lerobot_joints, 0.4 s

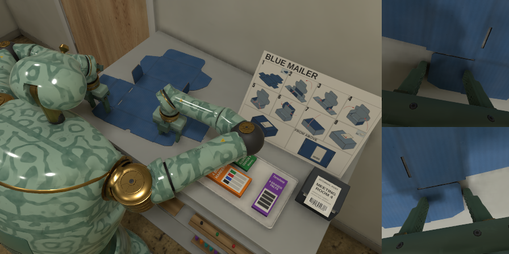R joints 119 42 -104 126 -115 91 -127, 450 -138 794, 0 6 -100, 4 -100 -6, 60. L joints 102 51 -85 131 121 -108 117, 434 173 795, 0 -6 -100, 5 -100 6, 63. Torso joints 143. Base. Camera -92 -504 1701, 54 28 -80, 48 -88 2
{"right_j1.pos": 118.6, "right_j2.pos": 41.6, "right_j3.pos": -103.9, "right_j4.pos": 125.7, "right_j5.pos": -115.3, "right_j6.pos": 91.3, "right_j7.pos": -126.6, "right_grip.pos": 55, "left_j1.pos": 102.0, "left_j2.pos": 50.6, "left_j3.pos": -85.4, "left_j4.pos": 131.3, "left_j5.pos": 120.8, "left_j6.pos": -107.8, "left_j7.pos": 117.4, "left_grip.pos": 57, "t1.pos": 142.9, "forward.pos": 0.0, "left.pos": 0.0, "turn_left.pos": 0.0}

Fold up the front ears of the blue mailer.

{"right_j1.pos": 118.7, "right_j2.pos": 41.4, "right_j3.pos": -102.9, "right_j4.pos": 125.7, "right_j5.pos": -114.4, "right_j6.pos": 91.1, "right_j7.pos": -126.2, "right_grip.pos": 55, "left_j1.pos": 102.4, "left_j2.pos": 50.2, "left_j3.pos": -84.7, "left_j4.pos": 131.5, "left_j5.pos": 121.2, "left_j6.pos": -106.9, "left_j7.pos": 117.5, "left_grip.pos": 55, "t1.pos": 143.1, "forward.pos": 0.2, "left.pos": 0.0, "turn_left.pos": 0.0}
